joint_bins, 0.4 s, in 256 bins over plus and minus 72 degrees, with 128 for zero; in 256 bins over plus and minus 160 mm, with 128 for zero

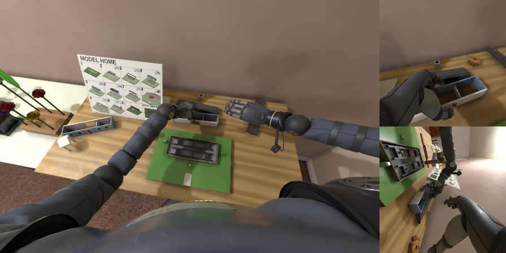R joints 21 82 -60 117 -136 -6 150, 468 -279 952, 73 5 -68, 17 95 25, 96, tips 15 -17 120, 21 110 121, 4 112 122, -13 112 119, -28 109 99. L joints 28 5 -44 77 32 -47 34, 550 -93 845, -14 -52 -85, -97 25 0, 43, tips 15 -7 124, 15 -87 126, 6 -43 75, -10 -40 66, -21 -39 60. Torso joints 783. Base. Camera 117 -9 1478, 51 -6 -86, -12 -99 0

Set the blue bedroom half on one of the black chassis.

128 128 128 128 128 128 128 255 128 128 128 128 128 128 128 128 128 128 128 128 128 128 128 128 128 128 128 128 128 128 94 128 124 128 128 131 128 128 128 128 128 128 128 128 128 128 128 128 128 128
